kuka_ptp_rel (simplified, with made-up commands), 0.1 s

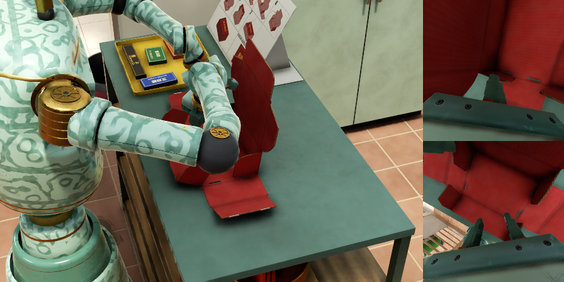R joints 89 33 -92 115 106 -85 70, 414 -49 128, 0 27 -96, 60 -77 -22, 46. L joints 74 42 -83 113 74 -81 2, 511 121 92, 40 -22 -89, -91 5 -42, 0. Torso joints 299. Base. Camera 41 -1409 1228, 22 75 -63, 96 -29 -2

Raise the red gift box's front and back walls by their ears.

R: PTP_REL {A1 -0.15, A2 0.30, A3 -0.91, A4 0.62, A5 1.32, A6 -2.75, A7 -7.52}
R: GRIP(60.5)
